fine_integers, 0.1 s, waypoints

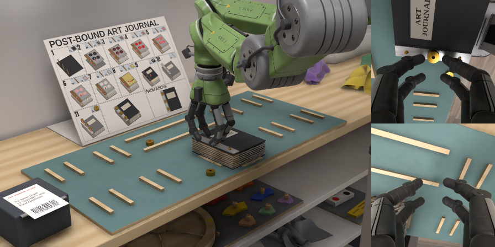R 560 -108 85, 0 0 -100, 27 -96 0, 32, tips 18 -24 147, 18 24 146, -18 24 146, -18 -24 147. L 392 62 77, 0 0 -100, -100 -9 0, 27, tips 19 22 147, 18 -21 146, -18 -21 146, -18 21 147. Base. Camera -495 939 626, 69 -62 -38, -67 -74 -2
55975,-10760,8482,-31103,-4282,-20,3187,1850,-2386,14657,1842,2401,14629,-1842,2383,14644,-1842,-2363,14666,39235,6227,7737,23213,-21137,31,2680,1856,2152,14654,1842,-2128,14620,-1842,-2079,14614,-1842,2113,14679,0,0,0

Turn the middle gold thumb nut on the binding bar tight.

55952,-10692,8471,-31103,-4283,-21,3159,1850,-2396,14655,1842,2412,14623,-1842,2395,14639,-1842,-2375,14660,38795,6078,7417,26046,-17524,10,2640,1857,2110,14648,1842,-2137,14615,-1842,-2109,14622,-1842,2035,14633,-18,-32,-1
